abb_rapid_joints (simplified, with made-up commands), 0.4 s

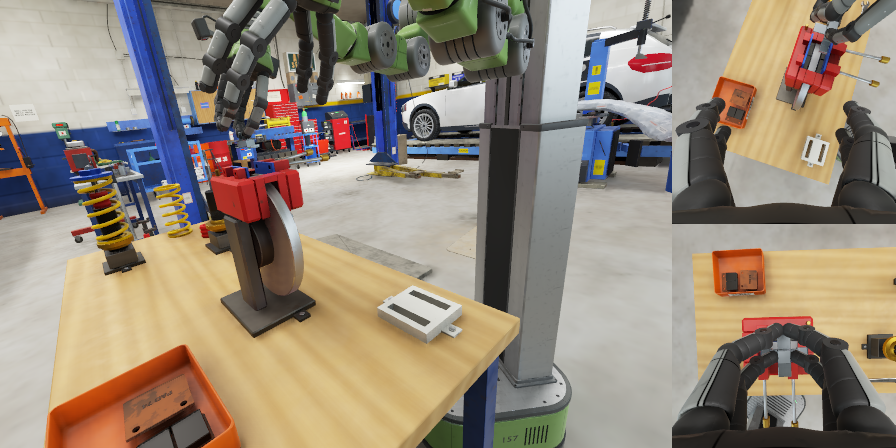R joints -46 42 42 30 141 108 -115, 570 281 337, 34 24 -91, 58 -81 0, 0, tips 19 -7 146, 18 6 146, -18 14 146, -18 -14 146. L joints 48 -5 90 40 106 -159 93, 476 437 372, 42 -32 -85, -61 -79 -1, 126, tips 18 75 146, 18 -74 146, -18 -74 146, -18 74 146. Torso joints 740. Base. Camera 429 839 331, -2 -95 -32, -99 6 -11
T_ROB_R: MoveAbsJ [-45.9,41.6,42.0,30.3,140.9,108.4,-115.2], v10, fine, tool0;
T_ROB_R: g_MoveTo 0.0;
T_ROB_R: Set_thumb [18.7,-7.4,146.4];
T_ROB_R: Set_index [18.4,5.8,146.1];
T_ROB_R: Set_middle [-18.4,14.3,146.4];
T_ROB_R: Set_ring [-18.4,-14.4,146.4];
T_ROB_L: MoveAbsJ [47.9,-4.6,89.9,39.9,105.7,-158.7,92.9], v10, fine, tool0;
T_ROB_L: g_MoveTo 126.1;
T_ROB_L: Set_thumb [18.4,74.6,146.4];
T_ROB_L: Set_index [18.4,-73.8,146.4];
T_ROB_L: Set_middle [-18.4,-73.9,146.0];
T_ROB_L: Set_ring [-18.4,73.9,146.0];
Set_torso [739.7];
Set_base [0.0,0.0,0.0];

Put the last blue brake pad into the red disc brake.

T_ROB_R: MoveAbsJ [-46.9,43.2,40.1,29.8,141.3,106.9,-113.5], v40, fine, tool0;
T_ROB_R: Set_thumb [18.7,-5.2,145.7];
T_ROB_R: Set_index [18.4,2.4,144.8];
T_ROB_R: Set_middle [-18.4,9.8,145.0];
T_ROB_R: Set_ring [-18.4,-9.6,145.0];
T_ROB_L: MoveAbsJ [47.9,-4.6,89.8,40.1,105.5,-158.4,92.9], v10, fine, tool0;
T_ROB_L: Set_thumb [18.4,73.7,146.7];
T_ROB_L: Set_index [18.4,-73.6,146.4];
T_ROB_L: Set_middle [-18.4,-73.8,146.1];
T_ROB_L: Set_ring [-18.4,73.8,146.1];
